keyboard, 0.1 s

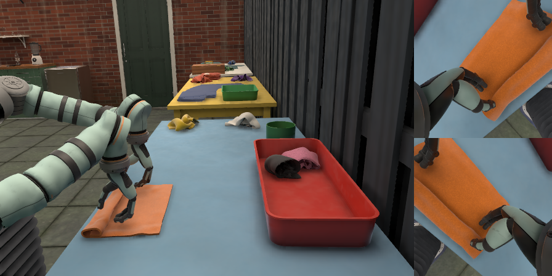R -244 380 701, -62 79 2, 79 62 -4, 34, tips 13 16 104, 17 63 105, 3 63 105. L -236 379 877, -61 79 3, -79 -61 4, 32, tips 13 -17 105, 18 -62 106, 4 -62 106. Base. Camera 425, -1 29 96, 100 4 0

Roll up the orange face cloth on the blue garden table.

R> a2 r2 l3 z4 L> a2 r2 l3 z5
